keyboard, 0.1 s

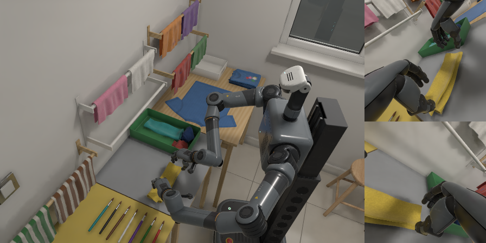R 65 1258 1006, -16 98 14, -71 -22 67, 44, tips 16 16 124, 26 77 124, 6 77 125, -15 77 121. L -13 1262 841, -13 96 26, 38 29 -88, 42, tips 17 -17 124, 26 -76 125, 6 -76 124, -15 -76 121. Base. Camera 1346, 5 68 73, 100 -7 0

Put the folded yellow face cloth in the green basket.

R> a2 w1 k1 e3 l1 z3 L> a2 r1 w1 k1 e4 l1 z2
